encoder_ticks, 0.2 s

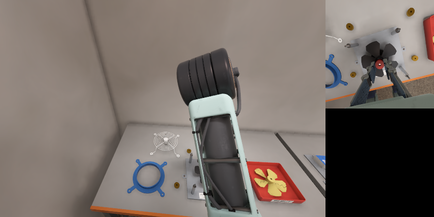R joints -28 37 -44 124 44 37 133, 420 -65 923, 0 0 -100, -1 -100 0, 27. Torso joints 422. Base. Camera 7 144 1574, 81 9 -59, 11 -99 0
1734,2467,1550,3453,2548,2465,3560,27,422,0,0,2048

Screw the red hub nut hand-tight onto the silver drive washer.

1733,2467,1551,3454,2546,2463,3560,19,422,0,0,2048
